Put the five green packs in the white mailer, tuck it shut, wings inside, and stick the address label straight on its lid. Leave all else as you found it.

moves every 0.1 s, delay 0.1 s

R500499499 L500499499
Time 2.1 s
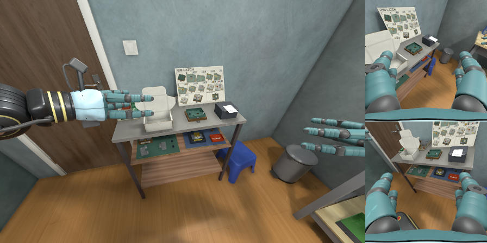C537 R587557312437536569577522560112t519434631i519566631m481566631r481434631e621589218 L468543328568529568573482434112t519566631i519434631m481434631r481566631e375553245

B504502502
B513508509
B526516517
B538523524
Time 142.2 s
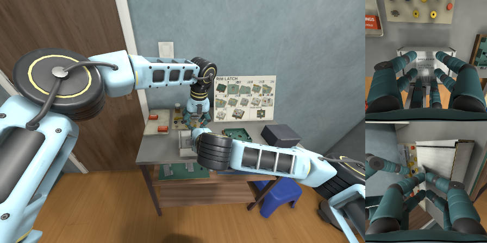C537 R516588338496561579503579439000t519493630i519505630m481505631r481494631e592571287 L515582354499599513600500505032t519524631i519476631m481476631r481524631e456522299

hold
L499506499t500496500i500505500m500505500r500495500
L500512500500501500500
R499500501 L500517500t500496500r500495500
R499501503 L500517500t500496500i500505500m500505500r500495500
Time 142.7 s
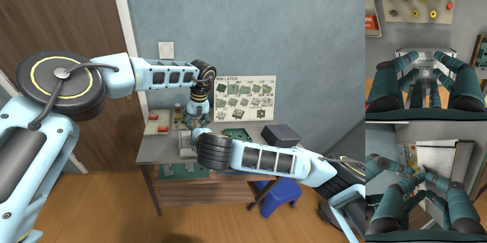C537 R516588338496561579503579439000t519493630i519505630m481505631r481494631e592571287 L515585354499599514600500505025t519521631i519480631m481479631r481520631e456523299

R499501502500501500500 L500516499501500500500t500496500m500504500
L500513499t500498500i500504499m500504499r500496499
L500510499t500495498i500509497m500509497r500491497
L500507499t500499500i500502500m500502500r500498500
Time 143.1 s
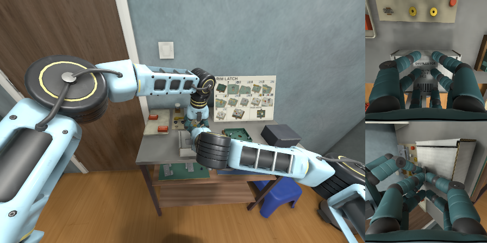C537 R516589339497561579502579439000t519493630i519505630m481505631r481494631e592571287 L515591354499599514600500504017t519517631i519484631m481484630r481516631e456525300

L499504499t500497499i500505498m500505498r500495498
L499502499t500501501i500499501m500499501r500501501
Lt500501501i500496501m500497501r500505501
Lm500495502r500506502
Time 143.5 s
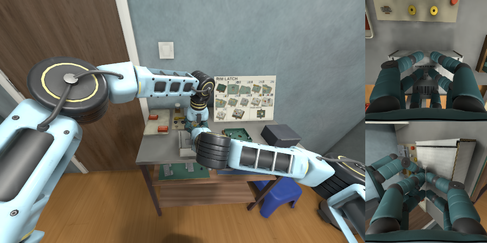C537 R516589339497561579502579439000t519493630i519505630m481505631r481494631e591571287 L515592354499599514600500504011t519515630i519488630m481488629r481512629e455525301

Li500497501r500507502
Lm500494503r500506503
L500502499r500506502
L500503499m500494502r500506502
Lm500494502r500506502
hold
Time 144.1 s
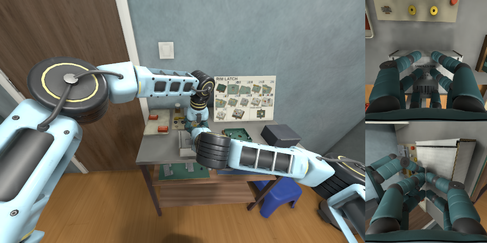C537 R516589339497561579502579439000t519493630i519505630m481505631r481494631e592571287 L515592355499599514600500504016t519516631i519484631m481486631r481515630e456525301

Lm500493502
hold
Lr500507502
Rt500505498i500493497m500492497r500511495 Lm500492502
Rt500502499i500498499m500497499r500504498 Lm500492503r500507503
Rt500499500i500501500m500501500r500499500 Lm500492503
Rt500497500i500503500m500503500r500497500 Lm500492503r500507503
Rt500495500i500505500m500505500r500495500 Lm500492502
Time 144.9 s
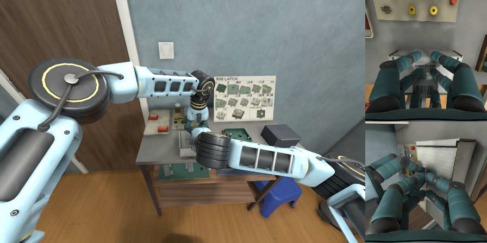C537 R516589339497561579502579439000t519492631i519507631m481506631r481493631e592571287 L515592355499599514600500504016t519516631i519484631m481485631r481515631e456525301

Rt500491500i500509500m500510500r500492500 Lm500492502r500508502
Rt500494500m500510500 Lm500492502
Ri500505500m500509499
Rm500506499
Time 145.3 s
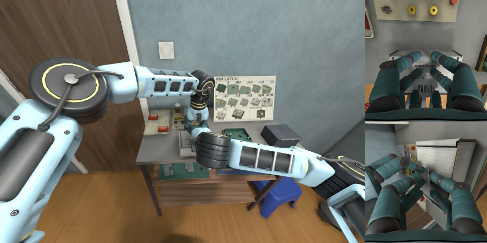C537 R516589339497561579502579439014t519484630i519514631m481515631r481486631e592571287 L515592355499599514600500504016t519516631i519484631m481484631r481516631e456525301

Rt500500501m500504500
Rm500501500 Lm500492502
Lr500508502
Rm500498500
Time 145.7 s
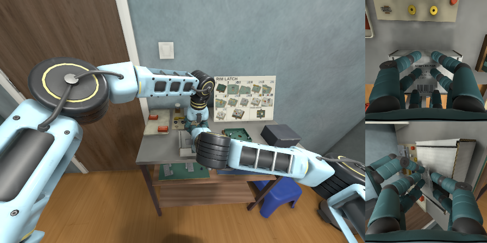C537 R516589339497561579502579439015t519484631i519515631m481520631r481484631e592571287 L515592355499599514600500504016t519516631i519484631m481484631r481516631e456525301

hold
Rm500497500
R499500499
R499500498m500497501 Lm500493502
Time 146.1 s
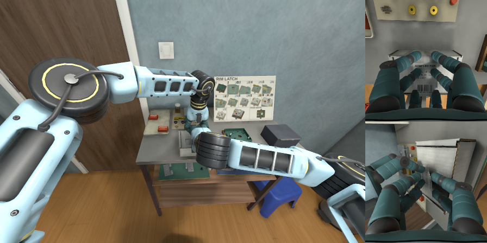C537 R516589339497561579502579439015t519484631i519515631m481518631r481484631e592571287 L515592355499599514600500504016t519516631i519484631m481483631r481516631e456525301

R499499497
R500499496m500498500
R500498495m500498500
R500498493m500498499
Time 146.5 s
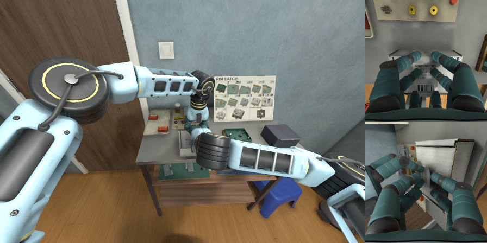C537 R516589339497561579502579439015t519484631i519515631m481516632r481484631e591571287 L515592355499599514600500504016t519516631i519484631m481483631r481516631e456525301

R499497492 Lr500507502
R499497492e503494500
R499500501e500500500 L499500500500500500500m500496501
Lm500497501r500505502
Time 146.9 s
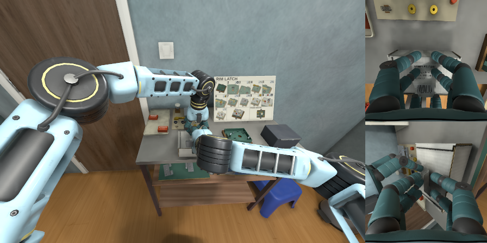C537 R516588337497561579502579439015t519484631i519515631m481516632r481484631e592571287 L515592354499599513600500504016t519516631i519484631m481481632r481518632e456525301

Rm500499499 Lm500498501
Lm500500501r500503501
Lm500501500r500502500
Lm500502500r500501500
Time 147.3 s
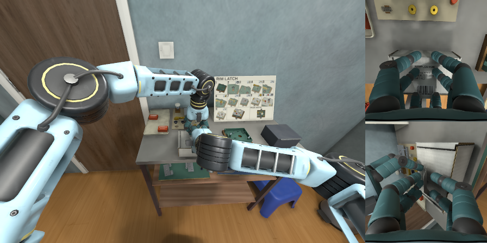C537 R516588338497561579502579439015t519484631i519515631m481514631r481484631e592571287 L515591354499599513600500504016t519516631i519484631m481479633r481520632e456525301

Rt500497500i500503500m500504500r500497500 L500501499m500503499r500499500
R499498500t500496500i500505500m500507500r500496500 Lm500503499r500499500
R499497500m500507500r500496500 Lm500504499r500498500
Rm500506500
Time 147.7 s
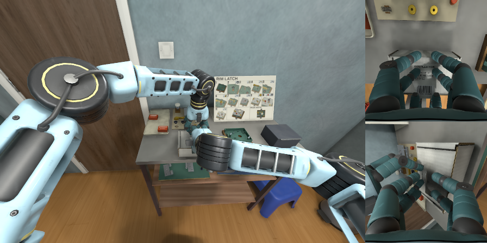C537 R516588338497561579502579439021t519481631i519518631m481518631r481482631e592571287 L515591354499599513600500504016t519516631i519484631m481482632r481519632e456525301

R499498499m500504500 Lr500498499
Lr500497499
hold
Lr500497499
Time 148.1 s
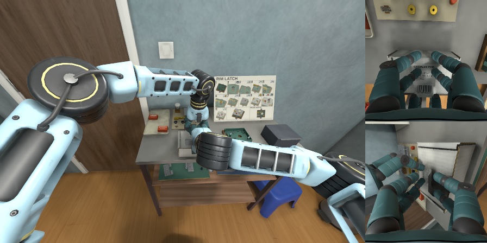C537 R516587338497561579502579439024t519480631i519520631m481523631r481480631e591571287 L515591354499599513600500504016t519516631i519484631m481483631r481518631e456525300

Rt500504500i500497500m500502500r500504500
R500501498496503500500t500504499i500496499m500497499r500505499e495494503
R500503496491508501500t500506498i500492498m500491498r500509497e492489506 L500501499
R500503496487512502500t500507497i500488496m500486496r500512495e486482509 Lr500501500
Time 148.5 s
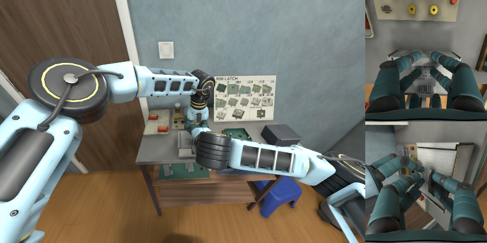C537 R516588337498563577501577437018t519484631i519518631m481522630r481483631e591570287 L515591354499599513600500504016t519516631i519484631m481484631r481515631e456525300

R500503496486514502500m500489497e486481509 L499502499m500500499
R500501497486514502500t500506498i500491497m500491497r500508497e487479508
R501500497486514502500t500502500i500499500m500497500r500503500e485481507
R501499498486514502500t500498501i500504502m500502501r500498502e488480506
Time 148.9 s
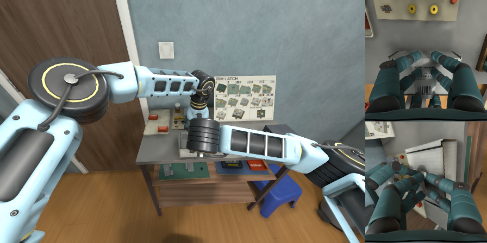C537 R516589336508575565488566426000t519490628i519507627m481512628r481492627e586564291 L515592354499599513600500504016t519516631i519484631m481485630r481516631e456525301

R501499498486513502500t500498502m500503502e488481505 Lm500499501r500500501e500502501
R501499499490510501500t500494502i500508503m500504503r500491503
R500499499m500503502
Rt500496501i500505502 Lr500500501
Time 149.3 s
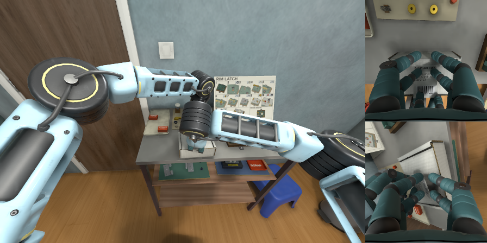C537 R517589336515584551475554419010t519487630i519513630m481515630r481488630e582558292 L515592354500599513600500504016t519516631i519484631m481484631r481516631e455525301

L500502500
Lm500499501
hold
L500500499500500500500
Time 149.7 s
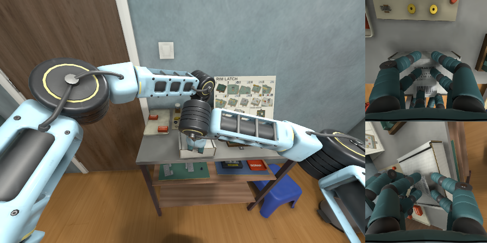C537 R517590336516585551474553419016t519484631i519516631m481516631r481484631e581557293 L516592354500599513600500504016t519516631i519484631m481484631r481516631e456526301

hold
hold
hold
hold
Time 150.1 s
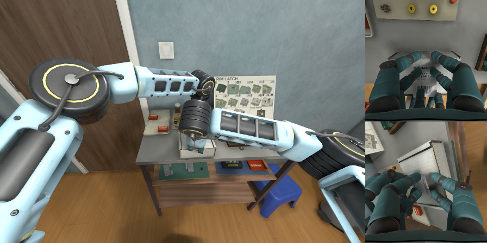C537 R517590335516585551475553419016t519484631i519516631m481516631r481484631e581557292 L516592354499599513600500504016t519516631i519484631m481484631r481515631e456526301

hold
R500499498 Lr500501500
Re503494499
R501500497 Lr500502500
R501500496e504489498 Lr500501500
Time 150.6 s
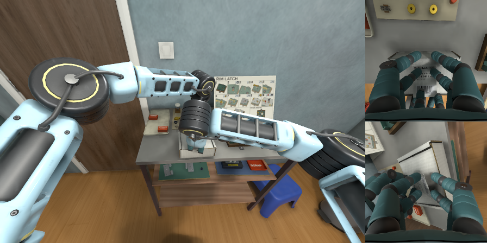C537 R517590335516585551475553419016t519484631i519516631m481516631r481484631e582557292 L516592354499599513600500504016t519516631i519484631m481484631r481516631e456525301

R501500495e504490498
R502499495e503490498 Lm500499500
R502499494e503491498
R502499493e503491498
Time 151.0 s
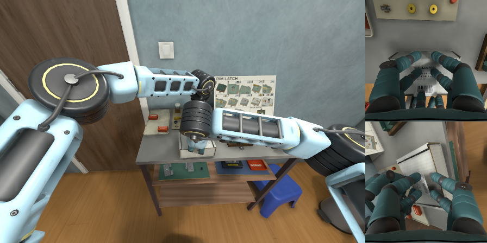C537 R517589334516584551475554419016t519484631i519516631m481516631r481484631e583553292 L516591354499599513600500504016t519516631i519484631m481484631r481516631e456525301

R502499492e503492498 L499500500
R502500493e503493498
R502500493e503494498
hold
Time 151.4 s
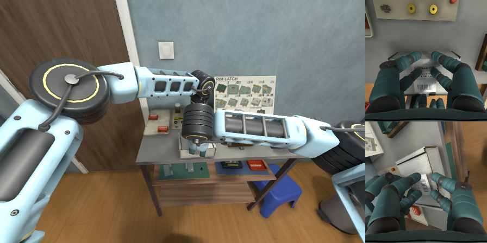C537 R518590332516584551475554420016t519484631i519516631m481516631r481484631e584550291 L516592354499599513600500504016t519516631i519484631m481484631r481516631e456526301

hold
hold
L500500499
hold
R500499499 Lr500499500
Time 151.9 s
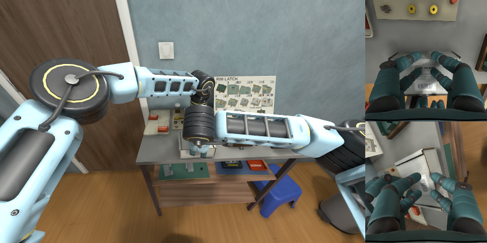C537 R518590331516585551475553419016t519484631i519516631m481516631r481484631e585549291 L516592354499599513600500504016t519516631i519484631m481484631r481516631e456526301

R504498498500496500500 L500501499
R510495497500491500500 L500503499
R517493497500486500500
R522492497500483500500
R524491498500480500500
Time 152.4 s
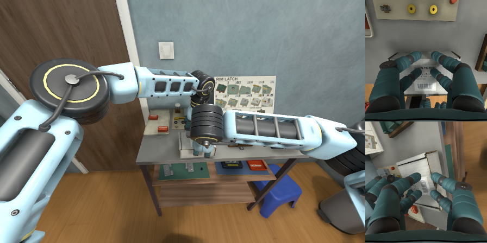C537 R521588330511585552482553417016t519484631i519516631m481516631r481484631e590549289 L516592354500599513600500504016t519516631i519484631m481484631r481516631e456526301

R526489499500479500500 L499502499
R531486505500479500500 L498496499501499500500
R536482512500480500500 L498489498501497500500r500501500
R539479518500480500500 L499488492498497500500m500501500
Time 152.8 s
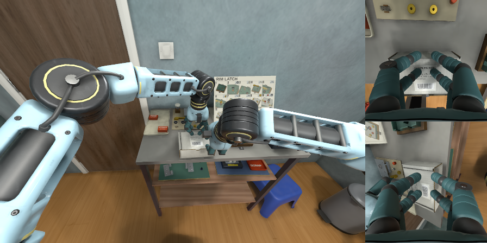C537 R530585330497585553503553415016t519484631i519516631m481516631r481484631e604551280 L515592354499599513600500505016t519516631i519484631m481483631r481516631e455526301

R541476520500480499500 L500492485495498500500m500501500
R542476522501479499500 L500500482493499499500
R542476522501480500500 L500506483493500499500
R536480519501483500500 L500510488494500499500
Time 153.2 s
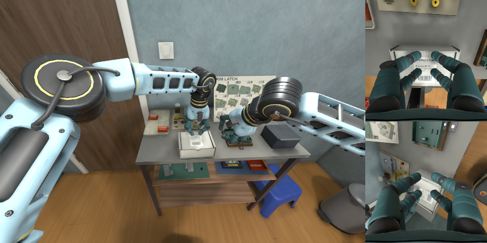C537 R544577337484585550524553419016t519484631i519516631m481516631r481484631e614552269 L515589350499600509600500507016t519516631i519484631m481484631r481516631e454524300

R527484514501487500500 L500512493
R516491508501492499500 L499510497499500500500
R507495503500496499500 L498505499
L498496499
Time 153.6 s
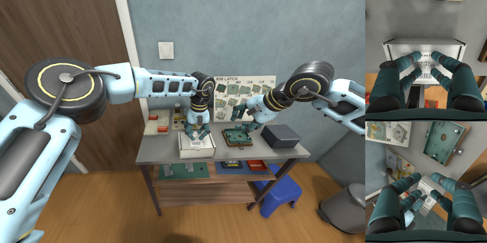C537 R555571343475584547538554424016t519484631i519516631m481516631r481484631e617552265 L516593347500600504600500508016t519516631i519484631m481484631r481517631e454526301

L499489499r500499500
L499487494
L500491487
L500498483
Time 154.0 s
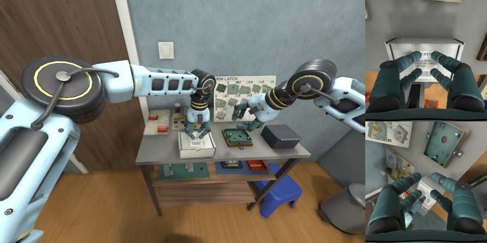C537 R556571343475585547539553425016t519484631i519516631m481516631r481484631e617552265 L516590347500600504600500507016t519516631i519484631m481484631r481516631e453524300

L500504485
L500509490
L499512495
L499510498
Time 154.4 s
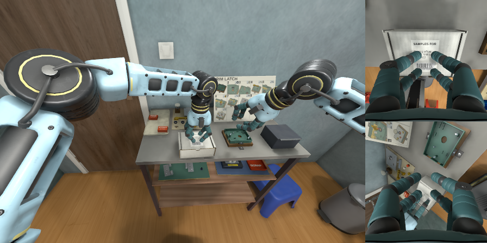C537 R556571343475585547539553425016t519484631i519516631m481516631r481484631e617552265 L516591342500600504600500507016t519516631i519484631m481484631r481516631e452523300

L499504499
L499493499
R499500500 L498482499
L492473499502501500500e494487492
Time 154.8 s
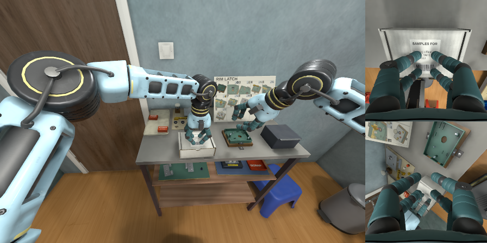C537 R556571343475585547539553425016t519484631i519516631m481516631r481484631e617552265 L516593342500600504600500507016t519516631i519484631m481484631r481516631e452523300

L483470498505503500500
L470474498510506499500
L459480497513509499500
L451485497515510499500
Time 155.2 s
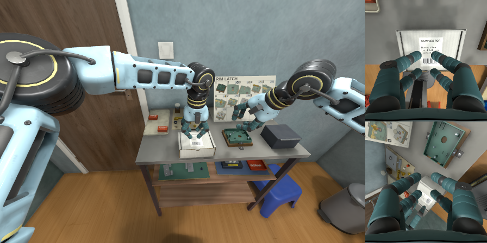C537 R556571343475585547539553425016t519484631i519516631m481516631r481484631e617552265 L511583342500600510600499504016t519516631i519484631m481484631r481516631e446517296

L448487496516511500500
L449487496516511500500
L451488496516510500500e442501476
L458490496513509499500e448511483
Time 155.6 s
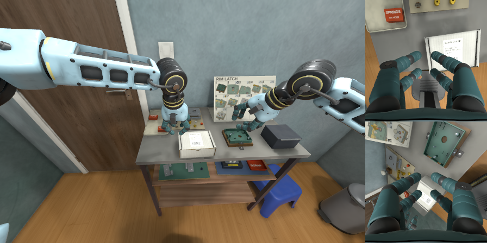C537 R556571343475585547539553425016t519484631i519516631m481516631r481484631e617552265 L494578341504596529600498491016t519516631i519484631m481484631r481516631e426511288

L468492497510507500500e457517490
L481495498506504500500e475514496
L491498499
hold
